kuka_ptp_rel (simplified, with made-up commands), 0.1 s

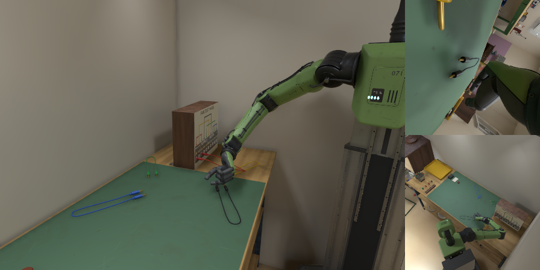R joints -36 61 90 31 -45, 416 -422 56, 97 -15 -20, 11 97 -21, 9, tips 15 29 124, 15 64 126, 7 43 74, -10 40 66. Torso joints 717. Base. Camera 1009 166 478, -65 -70 -28, -73 68 1

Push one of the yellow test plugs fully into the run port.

PTP_REL {A1 -2.15, A2 1.92, A3 -2.02, A4 4.65, A5 2.19}
GRIP(9.5)
